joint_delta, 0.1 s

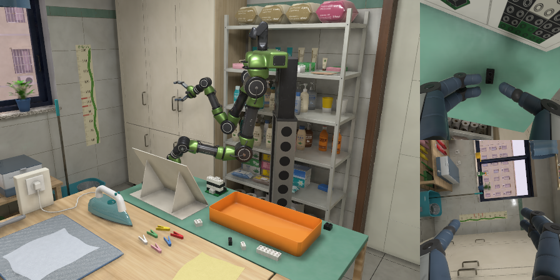R joints 14 17 139 0 -106 0, 608 -354 464, 97 -25 0, 0 0 100, 106, tips 0 -63 146, 12 61 147, -12 61 147. L joints 4 2 101 19 -68 151, 540 219 30, 0 0 -100, 91 -41 0, 26, tips 0 23 129, 12 -21 130, -12 -21 130. Torso joints 622. Base. Camera 200 2078 840, 7 -95 -29, -100 -7 0

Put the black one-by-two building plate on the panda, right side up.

R500500500500500500499t500500500i500500500m500500500 L499499487501513496499t500500499i500500500m500500500 B500500500
